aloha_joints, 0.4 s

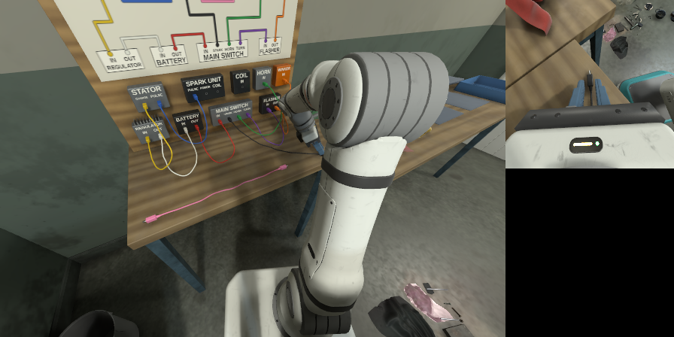R joints 3 13 106 -40 72 115, 503 -157 850, -12 -61 -79, -98 20 -1, 20. Torso joints 221. Base. Camera 5 144 1255, 71 -5 -70, -7 -100 0
[0.047, 0.229, 1.847, -0.697, 1.263, 2.011, 0.18, 0.221, 0.000, 0.000, 0.000]

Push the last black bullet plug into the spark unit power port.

[0.065, 0.242, 1.881, -0.716, 1.211, 2.022, 0.18, 0.221, 0.000, 0.000, 0.000]
